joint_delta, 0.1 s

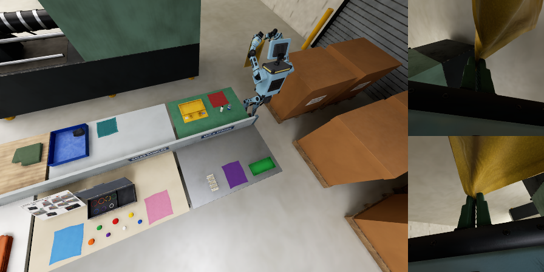R joints 121 23 -70 66 -110 94 -131, 633 -185 569, 62 0 -79, 14 98 11, 4. L joints 127 8 -80 56 -104 90 -58, 632 65 567, 61 -1 -79, -76 26 -59, 5. Torso joints 502. Base. Camera -1238 1728 1829, 39 -21 -90, -37 -93 6

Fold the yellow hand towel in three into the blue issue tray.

R500501500502500501501502 L500501500502500501502502 B541501500
